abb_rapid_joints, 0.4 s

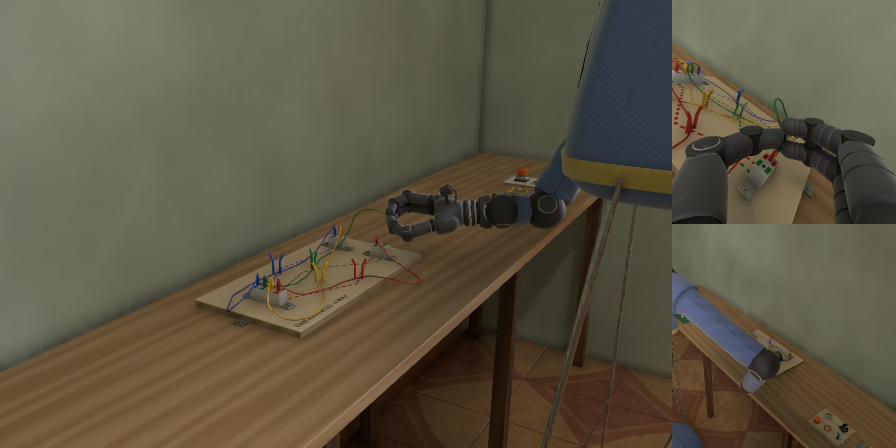R joints 40 65 -108 105 56 -4 125, 683 -347 115, 91 40 -10, 41 -83 38, 0, tips 0 -12 158, 15 5 159, -15 8 160. Torso joints 898. Base. Camera -67 1033 604, 52 -80 -31, -84 -54 0
MoveAbsJ [40.5,64.6,-107.7,104.5,56.4,-3.7,125.2], vmax, fine, tool0;
g_MoveTo 0.0;
Set_thumb [0.0,-11.8,158.3];
Set_index [15.2,5.2,159.2];
Set_middle [-15.2,7.9,160.0];
Set_torso [898.2];
Set_base [0.0,0.0,0.0];

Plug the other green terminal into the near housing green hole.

MoveAbsJ [39.4,63.5,-107.2,104.0,58.5,-3.8,125.0], vmax, fine, tool0;
Set_thumb [0.0,-7.3,155.4];
Set_index [15.2,3.1,157.9];
Set_middle [-15.2,4.0,158.0];
